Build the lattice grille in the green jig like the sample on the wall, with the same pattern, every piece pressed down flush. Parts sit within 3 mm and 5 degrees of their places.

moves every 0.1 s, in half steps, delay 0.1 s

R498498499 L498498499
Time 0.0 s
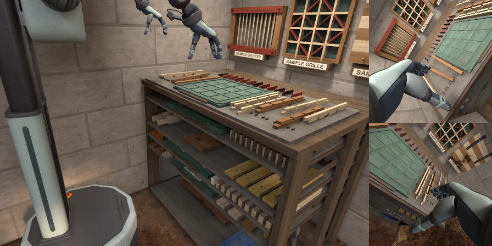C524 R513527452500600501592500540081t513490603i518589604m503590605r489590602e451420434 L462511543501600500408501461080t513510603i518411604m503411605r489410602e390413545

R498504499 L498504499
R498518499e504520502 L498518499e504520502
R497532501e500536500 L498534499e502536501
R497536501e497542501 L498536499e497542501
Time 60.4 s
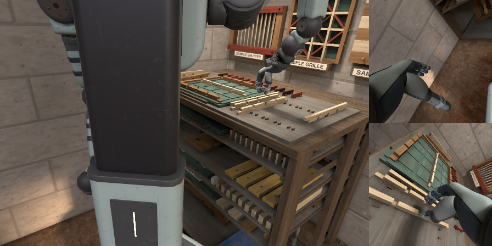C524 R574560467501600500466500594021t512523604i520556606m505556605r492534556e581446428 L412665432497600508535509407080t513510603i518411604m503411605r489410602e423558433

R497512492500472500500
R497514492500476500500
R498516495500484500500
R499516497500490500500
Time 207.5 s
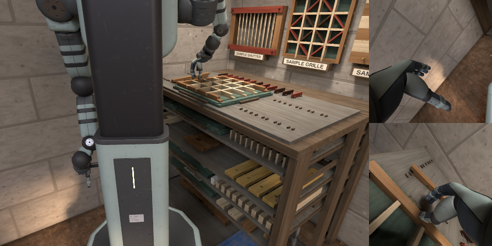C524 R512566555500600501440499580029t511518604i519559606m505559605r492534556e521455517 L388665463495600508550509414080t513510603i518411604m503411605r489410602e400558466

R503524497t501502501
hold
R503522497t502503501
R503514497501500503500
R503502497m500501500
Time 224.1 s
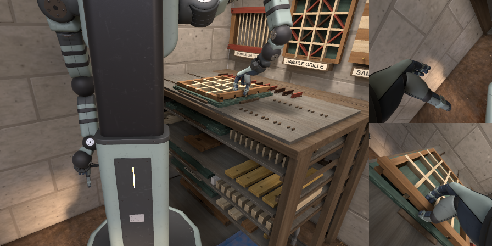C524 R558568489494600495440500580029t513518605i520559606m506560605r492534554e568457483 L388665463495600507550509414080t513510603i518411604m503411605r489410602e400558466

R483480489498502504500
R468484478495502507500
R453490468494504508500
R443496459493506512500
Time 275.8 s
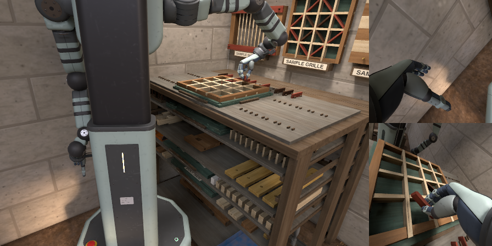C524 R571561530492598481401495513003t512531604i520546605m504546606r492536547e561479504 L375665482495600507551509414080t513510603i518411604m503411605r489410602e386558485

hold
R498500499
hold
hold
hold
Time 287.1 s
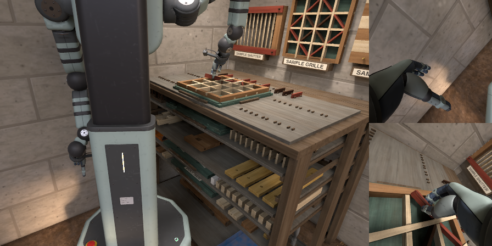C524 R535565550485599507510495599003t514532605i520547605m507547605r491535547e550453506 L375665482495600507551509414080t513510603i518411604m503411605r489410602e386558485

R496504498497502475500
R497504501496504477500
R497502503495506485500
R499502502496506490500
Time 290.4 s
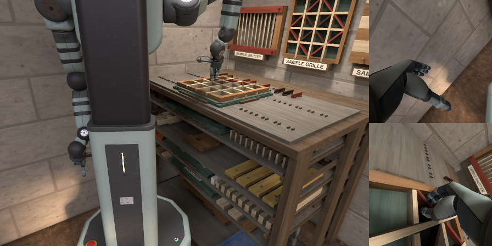C524 R535571550501600503513497599015t513525604i520553605m505552605r491535549e546456515 L375665482495600507551509414080t513510603i518411604m503411605r489410602e386558485

R501488498t500501500m501502501r500500504
R501476498m501502501r500500503
R498458499t500501500
R504446502500496500500
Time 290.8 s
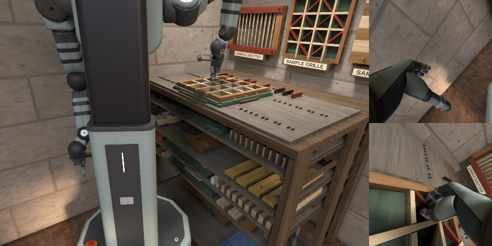C524 R535568550501600503513496599017t513524604i520554605m506554605r492534555e545453514 L375665482495600507551509414080t513510603i518411604m503411605r489410602e386558485

R528452511500486500500m500499500
R557462524500476500500
R576478531497468501500
R583490536497464501500
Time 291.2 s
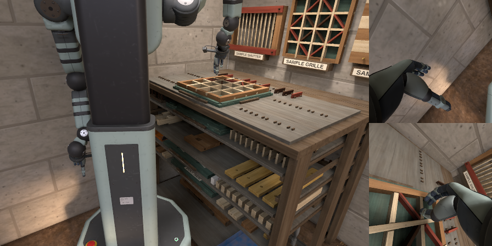C524 R541558553501600503503497600017t513525604i520554605m506554606r492534555e542444509 L375665482495600507551509414080t513510603i518411604m503411605r489410602e386558485

R584496539498464499500
R582498538498464499500
R580500537500464500500
R580500537500464500500
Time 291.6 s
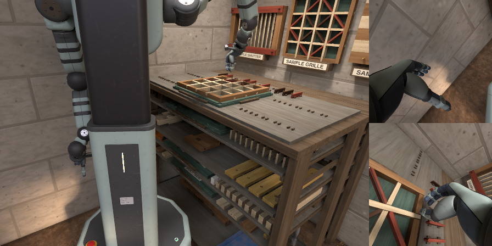C524 R560557562500600501475499597016t513525604i520554605m506553606r492534555e548451508 L375665482495600507551509414080t513510603i518411604m503411605r489410602e386558485

R576506536498464499500
R570512535498466499500
R558520528500474500500
R542526519500482500500
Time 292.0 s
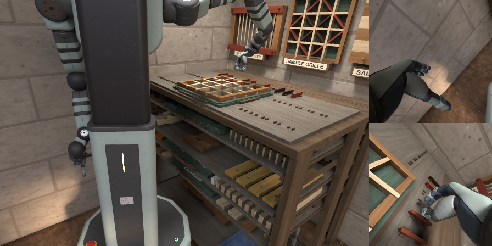C524 R577559570500600500450500587016t513525604i520554605m506553606r492534555e556469509 L375665482495600507551509414080t513510603i518411604m503411605r489410602e386558485

R524526510501488498500
R511522505
R502512501
hold
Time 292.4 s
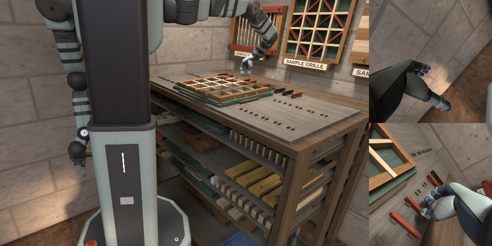C524 R585565572500600500442500582016t513525604i520554605m506553606r492534555e559485509 L375665482495600507551509414080t513510603i518411604m503411605r489410602e386558485

R496498498
hold
hold
R496504498
R494510498
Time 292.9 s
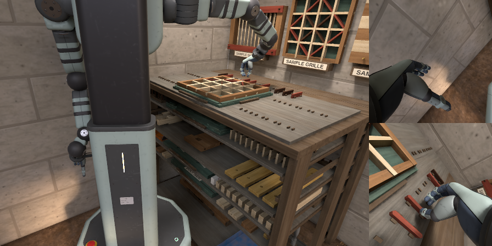C524 R585566573501600500442500582016t513525604i520554605m506553606r492534555e559486509 L375665482495600507551509414080t513510603i518411604m503411605r489410602e386558485

R495520496
R495528496t500501500m500498500
R496524498t500505500i500496500m500494500
R496518498
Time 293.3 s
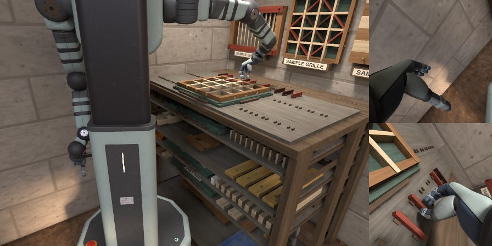C524 R584570572501600500442500582016t513525604i520554605m506553606r492534555e559489509 L375665482495600507551509414080t513510603i518411604m503411605r489410602e386558485

Rt500505500i500496500m500494499
R499500497t500505500i500496500m500494500
Rt500499500i500496500m500499500
R497498497i500495500
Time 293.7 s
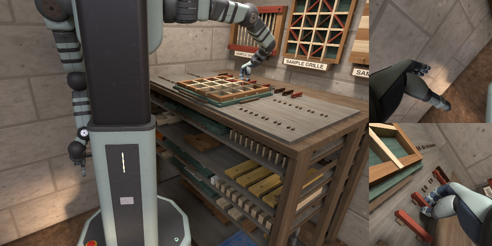C524 R584573573501600500442500582006t513529605i520549605m506547606r492534555e559492509 L375665482495600507551509414080t513510603i518411604m503411605r489410602e386558485

Rt500500499i500495500
Rt500505499i500499500m499497499
R497496497t501513496i499497498m499494497r500500499
R497488497t502519494i498494497m499491496r500500497
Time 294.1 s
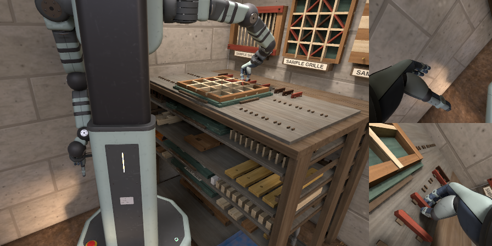C524 R584573573501600500442500582006t513528605i520546606m506546606r492534555e559492509 L375665482495600507551509414080t513510603i518411604m503411605r489410602e386558485

R497476497t502521492i498491496m499490495
R497458497501498498500i498491496
R497444492t502519492r500500498
R493442469499492502500m500490495r500500498
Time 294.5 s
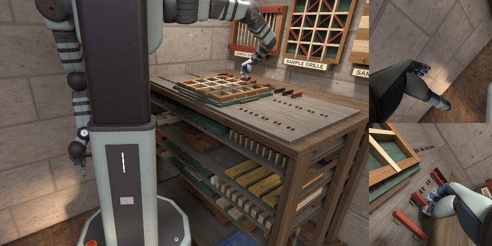C524 R584569572501600500442500581003t513531604i520546605m505546605r492534553e559487509 L375665482495600507551509414080t513510603i518411604m503411605r489410602e386558485

R486448440498482506500r500500498
R480462416497474507500
R476478401495470507500r500500498
R473490396493466506500
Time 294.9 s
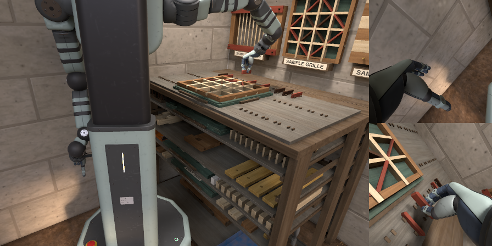C524 R581558562498600499432499574003t513531604i520546605m506546605r492534550e560475505 L375665482495600507551509414080t513510603i518411604m503411605r489410602e386558485

R473496398493466508500
R473498398493466508500r500501498
R473498398493466506500
R473498398493466506500e494480500
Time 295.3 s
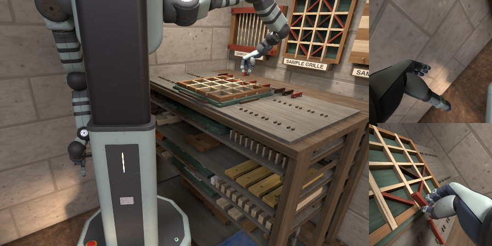C524 R575557539493600493416498554003t513531604i520546605m506546605r492534548e560469502 L375665482495600507551509414080t513510603i518411604m503411605r489410602e386558485

R470500399491466507500e491482505
R471500406491468505500m499489494r500501499e489482511
R477500415492472503500e486486518
R479504429494478504500
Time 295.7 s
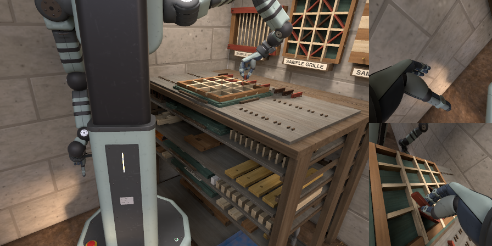C524 R569558518492599486405497531003t513531604i520546605m507546605r492535547e558465503 L375665482495600507551509414080t513510603i518411604m503411605r489410602e386558485

R483510446495482502500
R490514468497488501500
R495514485
R498510495
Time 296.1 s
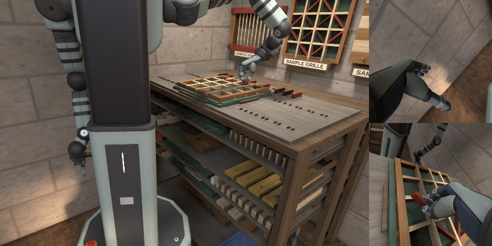C524 R566560506492598482402496518003t514530604i520546605m508545605r492536546e555465508 L375665482495600507551509414080t513510603i518411604m503411605r489410602e387558484

R499502497498500499500
hold
hold
R496504498502494501500
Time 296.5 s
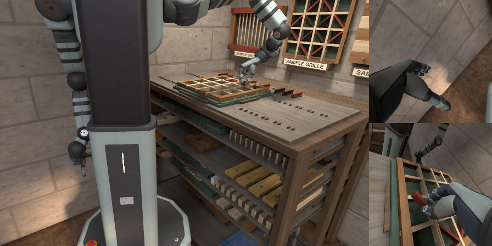C524 R566561505492598481402496517003t514530604i520546605m508545605r492536546e555466508 L375665482495600507551509414080t513510603i518411604m503411605r489410602e387558484

R496510498504490502500
R497514497504492502500
R498512499
R500508504504500500500
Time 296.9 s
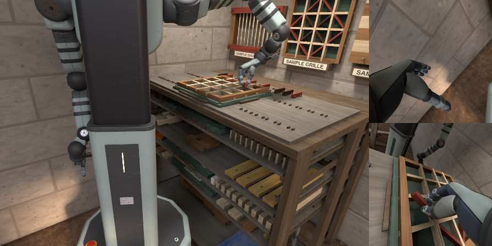C524 R565563505492598482401494512003t514530604i520546605m508545605r492536546e556468509 L375665482495600507551509414080t513510603i518411604m503411605r489410602e387558484

R501504509510500497500
R498502504519502497500
R499504497526502495500e505492487
R497504497521504496500
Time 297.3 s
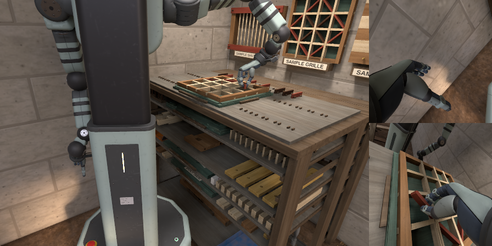C524 R566565507493599490401495512003t515531604i520546605m508546605r492536546e556468508 L375665482495600507551509414080t513510603i518411604m503411605r489410602e387558484

R494502498515506495500m496488494e503488488
R494502500512508496500
R494500500510506496500
R496500498508504497500m502490495
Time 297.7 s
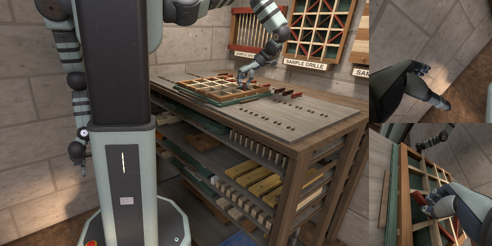C524 R565566506496600502401496515002t514530604i520546605m502545605r492536546e557466506 L375665482495600507551509414080t513510603i518411604m503411605r489410602e387558484

R498502499
R499504497500500500500
R500504496
hold
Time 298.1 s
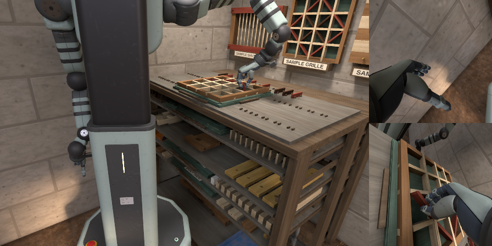C524 R565566506498600505401497516003t514530604i520546605m505545606r492536546e557466506 L375665482495600507551509414080t513510603i518411604m503411605r489410602e387558484

Rt500519493i498492497m500489494
R499502497500500500500
hold
Rt500524490i498491496m496488493r500500501
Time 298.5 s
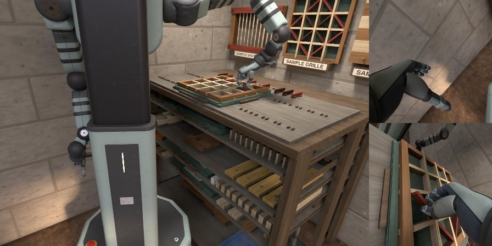C524 R565567506498600505401497516003t514530605i520545605m508545605r492536546e557466506 L375665482495600507551509414080t513510603i518411604m503411605r489410602e387558484

R499504497497498501500t503535480i496485492m496482488
R499506497497496503500t503537477i496483491m496481487
R499514497496498500500t504538477m496480487
R498522499496500500500i495483491
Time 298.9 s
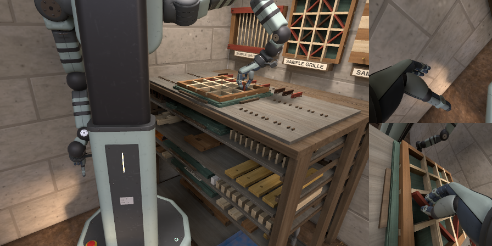C524 R565567506496600503401496515002t514531604i520545604m506545605r492536547e557467506 L375665482495600507551509414080t513510603i518411604m503411605r489410602e387558484

R500526500i497482491r500500499
R500528500
R500522500
R500514500t506539476i496482491m498481489
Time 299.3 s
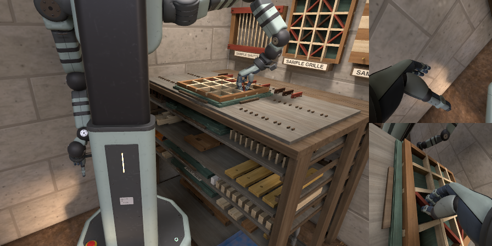C524 R565570505496600502401496514001t513530604i519545604m505544604r492536547e558470505 L375665482495600507551509414080t513510603i518411604m503411605r489410602e387558484

hold
hold
hold
R501504498
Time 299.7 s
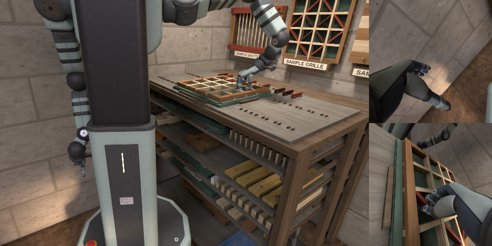C524 R565571506496600502401496514001t513530605i520544605m506544605r492536546e558470505 L375665482495600507551509414080t513510603i518411604m503411605r489410602e387558484

R502498496t503531484i496487494m498486492
Rt501511496i499495498m499495497
Rt500499500i501500500m500499500
R499498497i503500500m500500499
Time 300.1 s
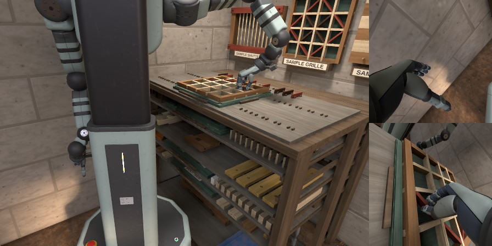C524 R565570506496600502401496515002t513530605i517545605m506545605r492536546e558470505 L375665482495600507551509414080t513510603i518411604m503411605r489410602e387558485

Rt500499500i501500500
Ri500500499m500500499
Rt500498499i500502499m500502499
Rt500495500i500507500m500508500r500499503
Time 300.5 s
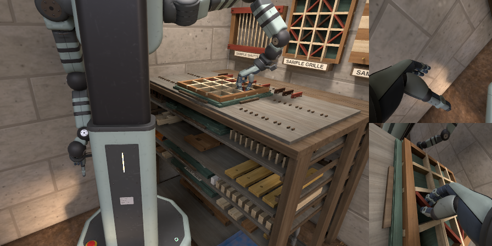C524 R565570506496600502401496515007t513527605i520547605m506547605r492536546e558469505 L375665482495600507551509414080t513510603i518411604m503411605r489410602e386558485

Ri500508500m500509500r500499504
Rt499499500i500505501m499505501r500499504
Rr500499505
R498488499r500499504
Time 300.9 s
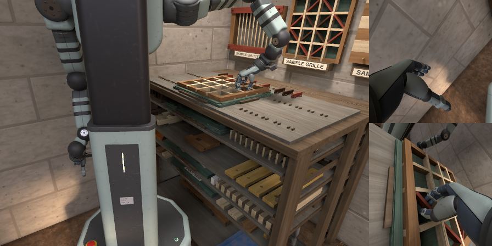C524 R565570505496600501401496515018t513524605i520554605m505554605r492535551e558469505 L375665482495600507551509414080t513510603i518411604m503411605r489410602e387558485

R498476499r500499504
R498462499
R501452503501502498500
R510452523501510498500
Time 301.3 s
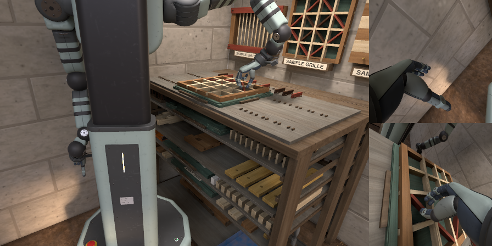C524 R565564506497600502401496515017t513525604i520554606m505554605r492533555e557466506 L375665482495600507551509414080t513510603i518411604m503411605r489410602e386558485

R519460549500520500500
R530476569498528499500
R535490579498534499500
R535496583500536500500
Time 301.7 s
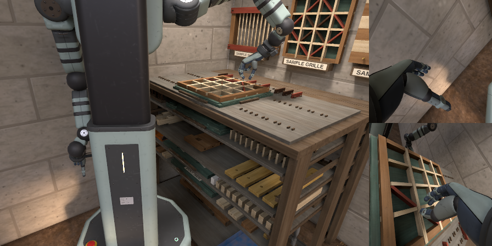C524 R571557518498600501405498531017t512525604i520554606m505554605r492533555e557462503 L375665482495600507551509414080t513510603i518411604m503411605r489410602e387558484

R535498583501534498500
R535498583499534497500
R534498585499534497500
R534500585501534498500
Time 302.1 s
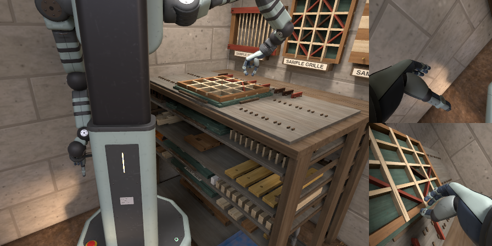C524 R579557537499600501417498555017t512525604i520554606m505554605r492533555e560466499 L375665482495600507551509414080t513510603i518411604m503411605r489410602e387558485

R535502583501534498500
R531508578499532497500
R527514572499528497500
R520522558501522498500
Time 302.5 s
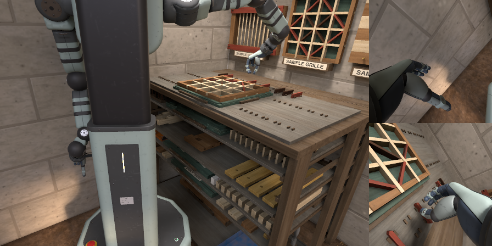C524 R587558555500600500433500575017t512525604i520554606m505554605r492533555e562474499 L375665482495600507551509414080t513510603i518411604m503411605r489410602e386558485

R514528540501516498500
R506528522500510500500
R501522509
R497512501
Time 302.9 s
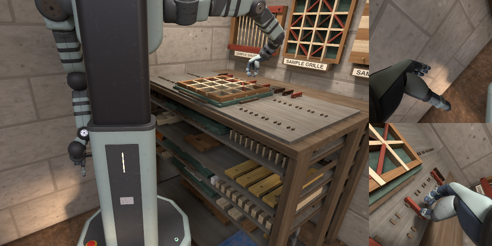C524 R591564563500600499442500582017t512525604i520554606m505554605r492533555e562483502 L375665482495600507551509414080t513510603i518411604m503411605r489410602e386558484

hold
hold
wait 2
R497496497
hold
